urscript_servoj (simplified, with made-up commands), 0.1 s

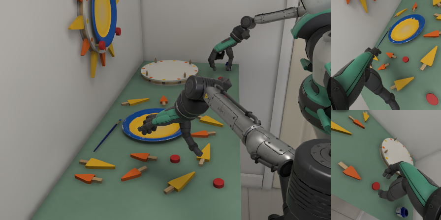R joints 77 115 -83 100 116 -40 -32, 377 -588 61, 0 -1 -100, 100 9 0, 42, tips 15 18 124, 24 75 126, 7 76 125, -10 41 66, -21 39 60. L joints 99 69 -87 129 72 -58 31, 463 142 114, 0 -1 -100, -83 56 0, 96, tips 15 36 106, 21 -130 107, 4 -130 108, -13 -131 105, -31 -125 83. Torso joints 190. Base. Camera 331 878 603, 18 -87 -46, -98 -19 -3
right: servoj([1.3466, 2.0052, -1.4525, 1.7420, 2.0297, -0.6979, -0.5534])
right: rq_move(143)
right: set_thumb([0.015, 0.018, 0.124])
right: set_index([0.024, 0.075, 0.126])
right: set_middle([0.007, 0.076, 0.125])
right: set_ring([-0.010, 0.041, 0.066])
right: set_little([-0.021, 0.039, 0.060])
left: servoj([1.7320, 1.2072, -1.5193, 2.2558, 1.2651, -1.0181, 0.5404])
left: rq_move(0)
left: set_thumb([0.015, 0.036, 0.106])
left: set_index([0.021, -0.130, 0.107])
left: set_middle([0.004, -0.130, 0.108])
left: set_ring([-0.013, -0.131, 0.105])
left: set_little([-0.031, -0.125, 0.083])
set_torso([0.190])
set_base([0.000, 0.000, 0.0000])

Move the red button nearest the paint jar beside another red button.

right: servoj([1.3421, 2.0067, -1.4500, 1.7557, 2.0242, -0.6921, -0.5400])
right: rq_move(142)
right: set_index([0.024, 0.076, 0.125])
right: set_middle([0.007, 0.075, 0.125])
right: set_little([-0.021, 0.040, 0.060])
left: set_thumb([0.016, 0.036, 0.107])
left: set_index([0.021, -0.129, 0.107])
